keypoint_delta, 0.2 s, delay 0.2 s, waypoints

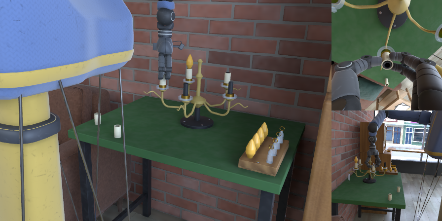R -4 323 1413, -2 100 -6, 9 -6 -99, 16, tips 0 -22 159, 15 15 160, -15 19 160. Base. Camera 520, 1 32 95, 100 -2 0

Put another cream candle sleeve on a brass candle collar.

R500489500500501505501500496t500497500i500503500m500503500 B500500500
